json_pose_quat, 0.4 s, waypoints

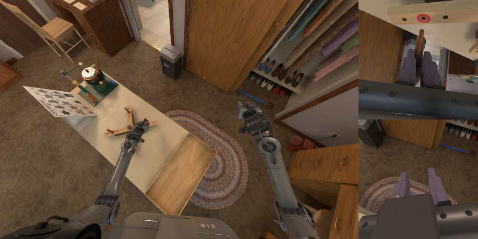R 552 -324 433, 79 -15 -59, -7 -99 15, 34. L 519 285 135, 74 -4 -67, 7 100 1, 14. Base. Camera 216 4 1013, 36 2 -93, 7 -100 0
{"right": {"position": [0.552, -0.324, 0.433], "rotation": [0.084, 0.893, 0.000, 0.443], "gripper": 0.034}, "left": {"position": [0.519, 0.285, 0.135], "rotation": [0.407, 0.031, 0.913, -0.011], "gripper": 0.014}, "base": [0.000, 0.000, 0.000]}

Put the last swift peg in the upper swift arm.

{"right": {"position": [0.551, -0.323, 0.433]}, "left": {"position": [0.519, 0.285, 0.118], "rotation": [0.408, 0.019, 0.913, -0.011], "gripper": 0.000}}
